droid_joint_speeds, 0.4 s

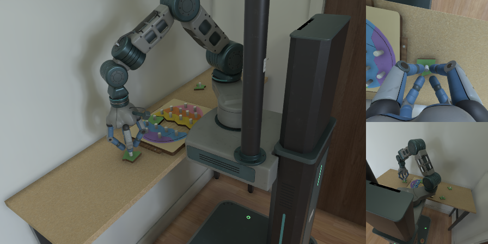R joints 47 -112 32 99 0 49 10, 349 248 858, 0 0 -100, 59 81 0, 23, tips 0 -21 157, 22 0 157, 0 21 157, -21 0 157. Torso joints 566. Base. Camera -339 800 1454, 53 -67 -52, -81 -58 -8

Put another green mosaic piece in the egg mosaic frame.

[-0.01, 0.00, 0.08, 0.02, 0.00, -0.09, 0.00, 0.85, 0.000, 0.000, 0.000, 0.000, 0.000, 0.000, 0.000, 0.000, 0.000, 0.000, 0.000, 0.000, 0.000, 0.000, 0.000, 0.000]
